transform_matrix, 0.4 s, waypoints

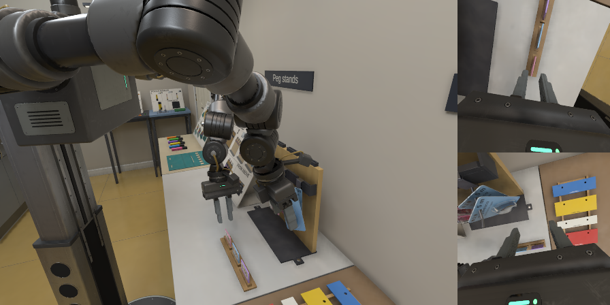R 574 -211 185, 30 10 -95, 31 -95 0, 60. L 423 -76 95, 8 -25 -97, -95 -31 0, 24. Base. Camera 448 -710 543, 0 94 -34, 100 -2 -5
right matrix: 0.904 0.306 0.297 0.574 0.291 -0.952 0.097 -0.211 0.313 -0.001 -0.950 0.185; gripper: 0.060
left matrix: 0.297 -0.952 0.080 0.423 -0.919 -0.307 -0.247 -0.076 0.259 0.000 -0.966 0.095; gripper: 0.024
base: 0.000 0.000 0.000

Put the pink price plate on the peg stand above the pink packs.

right matrix: 0.896 0.310 0.317 0.567 0.292 -0.951 0.104 -0.224 0.334 -0.001 -0.943 0.152
left matrix: 0.297 -0.951 0.080 0.423 -0.919 -0.308 -0.248 -0.074 0.261 0.000 -0.965 0.095
